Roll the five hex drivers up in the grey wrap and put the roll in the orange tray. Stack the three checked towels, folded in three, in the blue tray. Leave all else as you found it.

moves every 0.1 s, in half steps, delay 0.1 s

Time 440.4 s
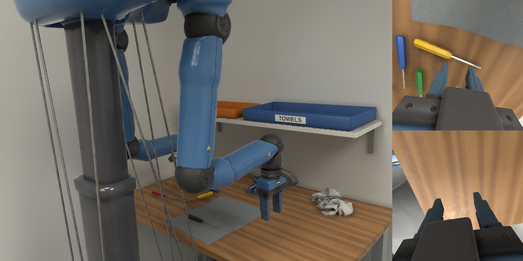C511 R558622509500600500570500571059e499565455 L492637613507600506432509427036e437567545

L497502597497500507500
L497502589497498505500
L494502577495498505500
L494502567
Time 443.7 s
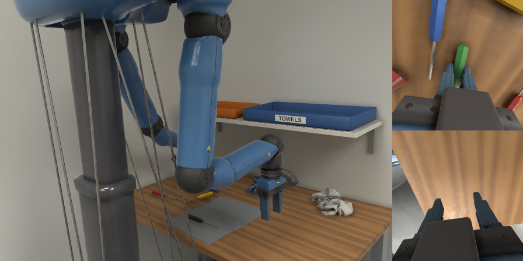C511 R558622509500600500570500571059e499565455 L489649646500600500433500426018e456555582

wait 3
L500486498
L502474498
L500466492
L501464485
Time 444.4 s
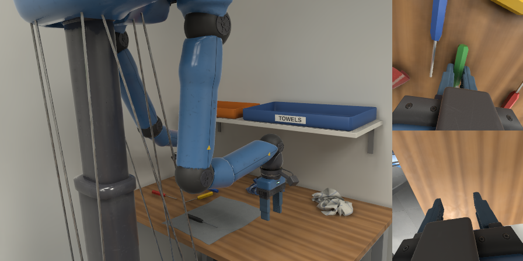C511 R558622509500600500570500571059e499565455 L489646645500600500433500426018e455556580

L502472473
L507478459
L512482442498502500500
L516484425
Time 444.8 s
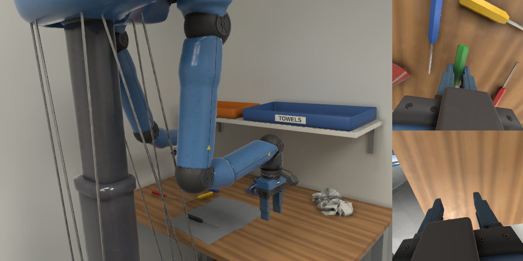C511 R558622509500600500570500571059e499565455 L490640639500600500433500426018e452560572

L518486412500502500500
L520488404500502500500
L523490401500502500500
L523492401500504500500
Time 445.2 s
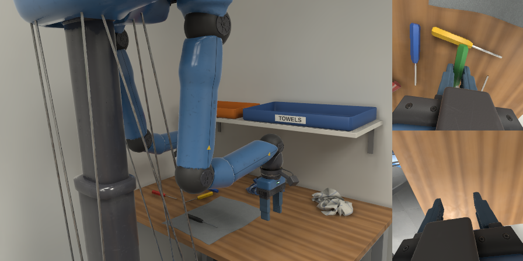C511 R558622509500600500570500571059e499565455 L494636621500600500431500427018e446565557

L522496405
L521498407
L521502409
L523504409
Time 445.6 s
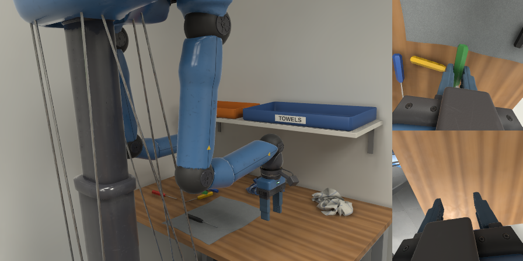C511 R558622509500600500570500571059e499565455 L499635599499600501430500428018e439567546

L526504404
L528506402
L528508402
L526510406
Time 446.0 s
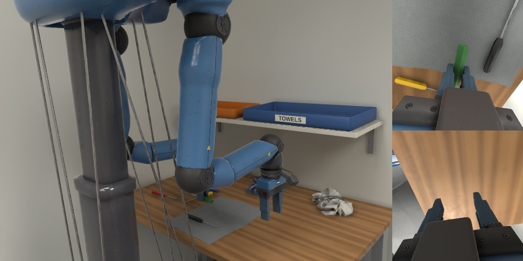C511 R558622509500600500570500571059e499565455 L504636578499600501430500428018e433567542

L524512415
L521512426
L518512443
L514512460
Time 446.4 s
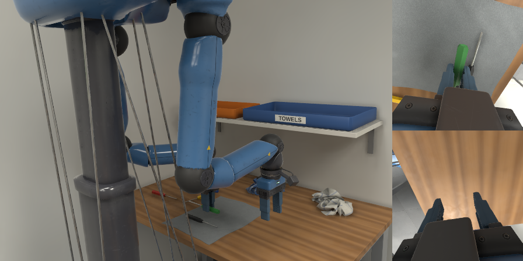C511 R558622509500600500570500571059e499565455 L509639557500600501430500429018e432567542

L509514474
L504518483
L504522489
L502522491
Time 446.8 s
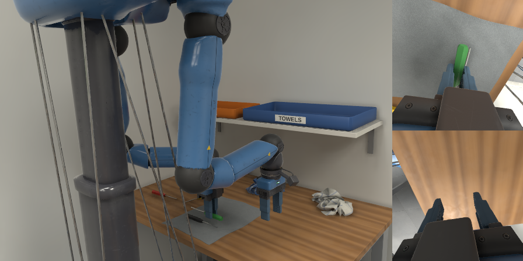C511 R558622509500600500570500571059e499565455 L510642551500600501430500428018e433567542

L501518496
L502514498
hold
hold
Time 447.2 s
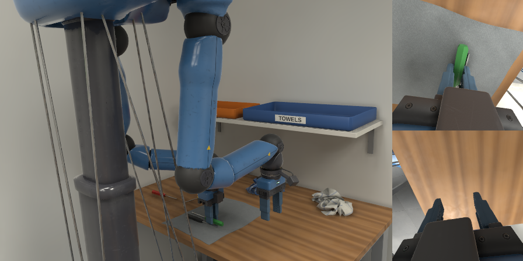C511 R558622509500600500570500571059e499565455 L511646550500600500430500428018e434567542

hold
L500500500500500500510
L500500500500500500507
hold
hold
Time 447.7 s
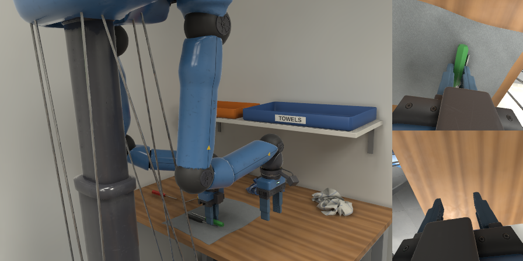C511 R558622509500600500570500571059e499565455 L511646550500600500430500428018e434567542

hold
hold
hold
hold
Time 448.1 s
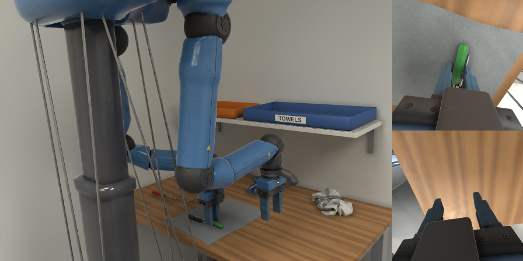C511 R558622509500600500570500571059e499565455 L511646550500600500430500428025e434567542

L500490500
L498478502500500500503
L498474502
L497474507500500500504
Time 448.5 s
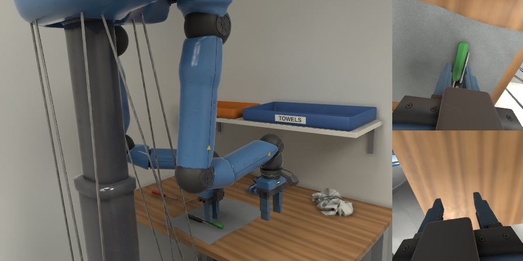C511 R558622509500600500570500571059e499565455 L511643551500600500430500428025e434567542

L490478519
L481486533
L472490549500498500500
L465490563
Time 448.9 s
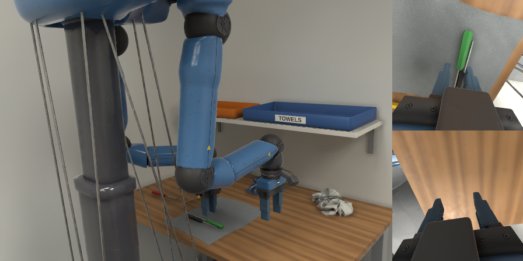C511 R558622509500600500570500571059e499565455 L508639556500600500430500428029e431567542

L455492573500498500500
L450494581500498500504
L447494585
L444496588500498502505
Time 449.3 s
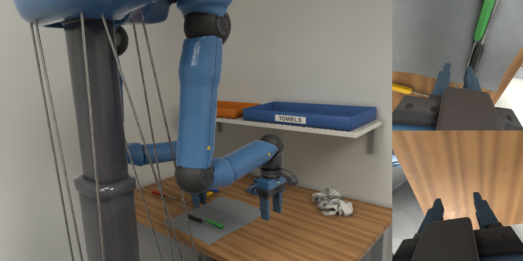C511 R558622509500600500570500571059e499565455 L498637573500600499431500427029e427566539

L443496586
L444496580
L444498574
L443500568502498502500
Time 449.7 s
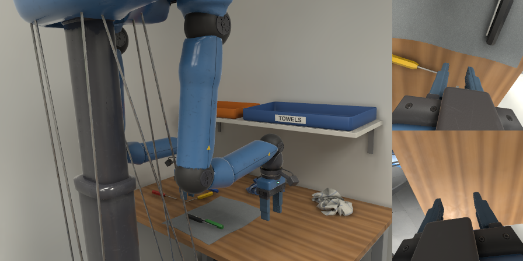C511 R558622509500600500570500571059e499565455 L486637592500600499432499427034e429566537

L439500567
L435502569502498500500
L434502572
L434502572
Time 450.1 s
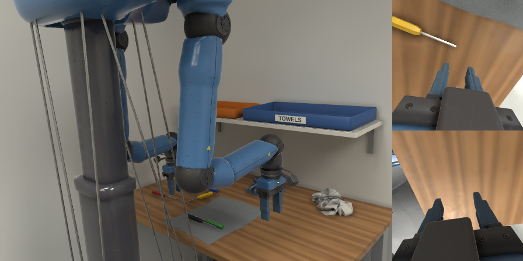C511 R558622509500600500570500571059e499565455 L472637607501600500433500426034e432567538

L437502567500498502500
L442502564500498502503
L451504556
L459506548
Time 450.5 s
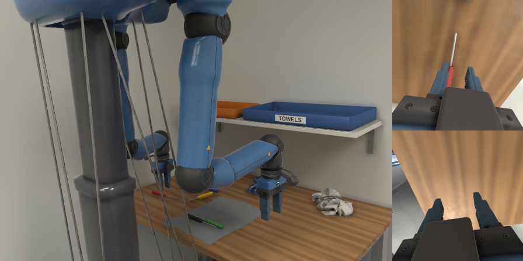C511 R558622509500600500570500571059e499565455 L457638623500600499434500425034e436567547

L472512539502498502500
L484518530
L492522518
L496522511
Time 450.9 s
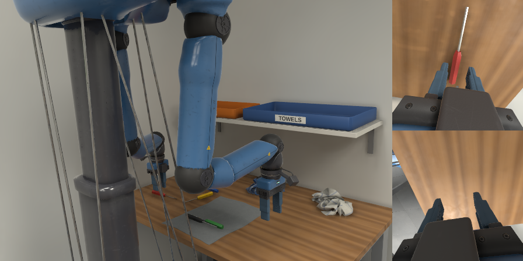C511 R558622509500600500570500571059e499565455 L453642630500600500434500424037e437566553

L499512506500500500500
hold
hold
L502506498
